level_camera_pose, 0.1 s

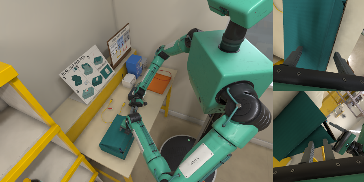R -91 956 660, -28 17 -94, 78 -53 -33, 24. L -124 941 507, -30 95 14, 87 33 -37, 82. Base. Camera 1931, -5 73 68, 100 6 0
R477739415472517406578447467024 L469735377470595514587533463082 B500500500

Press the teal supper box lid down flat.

R482734423469525408579453461024 L476738374474596512588528463082
